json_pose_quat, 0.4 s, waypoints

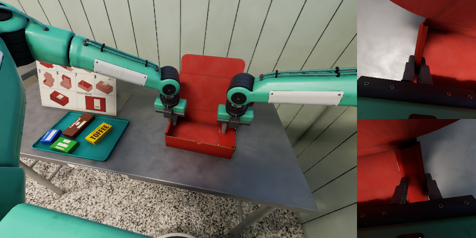R 556 -100 57, 13 -8 -99, -4 -100 8, 36. L 562 134 54, 14 0 -99, -3 -100 -1, 8. Base. Head 12 44. Camera 134 18 499, 70 15 -70, 21 -98 0
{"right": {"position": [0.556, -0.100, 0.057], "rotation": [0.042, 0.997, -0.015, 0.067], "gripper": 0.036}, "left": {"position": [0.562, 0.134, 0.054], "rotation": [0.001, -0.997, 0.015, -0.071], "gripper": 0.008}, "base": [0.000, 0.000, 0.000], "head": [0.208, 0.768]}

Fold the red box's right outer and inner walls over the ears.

{"right": {"position": [0.556, -0.111, 0.049], "rotation": [0.108, 0.992, -0.016, 0.069], "gripper": 0.015}, "left": {"position": [0.562, 0.134, 0.049], "rotation": [0.000, -0.998, 0.015, -0.068], "gripper": 0.005}, "base": [0.000, 0.000, -0.001], "head": [0.209, 0.767]}
